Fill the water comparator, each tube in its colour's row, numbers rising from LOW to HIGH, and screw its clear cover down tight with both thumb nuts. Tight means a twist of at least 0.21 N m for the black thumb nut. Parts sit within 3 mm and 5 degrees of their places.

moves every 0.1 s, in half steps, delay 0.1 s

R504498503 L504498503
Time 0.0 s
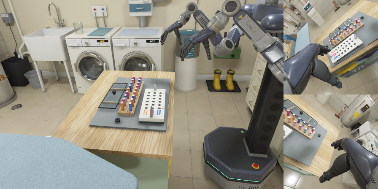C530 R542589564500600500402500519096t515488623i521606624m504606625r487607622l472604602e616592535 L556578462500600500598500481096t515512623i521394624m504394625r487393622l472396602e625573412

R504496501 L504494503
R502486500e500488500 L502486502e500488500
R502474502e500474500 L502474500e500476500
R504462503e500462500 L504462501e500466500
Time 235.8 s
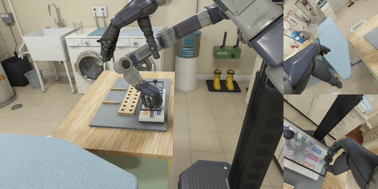C530 R502628444500600500599500485029t515525624i524568626m507569625r490540566l478539560e527563496 L489539366500600500599500485096t515512623i521394624m504394625r487393622l472396602e561533318

Rt500504500i500494500m500495500
Rt500501500i500499499m500495500
Rt500503499i500496498m500499499
Rt501511497i499492498m499496498r500500498l500500498
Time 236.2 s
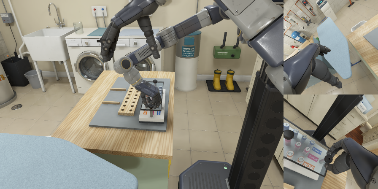C530 R503628444501600500599500485023t515527625i524564626m507564626r490540566l478539560e527563496 L489538366500600500599500485096t515512623i521394624m504394625r487393622l472396602e561533318

Rt502516496i499490498m499494497r500500497l501500497
Rr500500497
R504498502500520500500t501515496i498490497m500493498r500500497l501501497
R504500502500548500500t501515496r500500497
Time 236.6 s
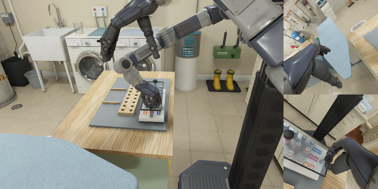C530 R502628444501600500599500485020t515528624i525563626m506563625r490540563l479539557e527563496 L489539366500600500599500485096t515512623i521394624m504394625r487393622l472396602e560533318

R503500503498576501500t502516496i498490497r500500497l500500498e524530573
R503500503500598503500t503517495i498490497m500493497r500500497l500500498
R503500503500608500500t503519494i498488496m500492496l500500498
R503500503500610500500t504521493m500491496r500501497l500501498e568552584
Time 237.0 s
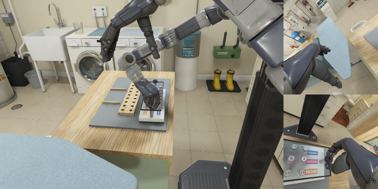C530 R503628444500600500577501437019t514528624i524563626m506563625r490540560l479540554e533569511 L489539366500600500599500485096t515512623i521394624m504394625r487393622l472396602e560533318

R503500503500610500500l500501498
R503500503500610500500
R504502502500608500500i497488496r499501499l500501499
R504502502501606502500
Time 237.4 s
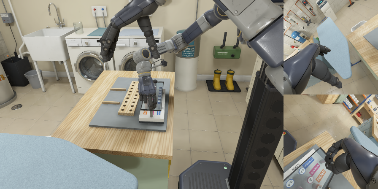C530 R502628444501600501505501400019t513529624i525563626m507563625r490541557l478541552e549581526 L489539366500600500599500485096t515512623i521394624m504394625r487393622l472396602e560533318

R504500502501604502500
R503500500500604503500t505520493r500502499
R503500500501606502500
R503500500501608502500e537542428
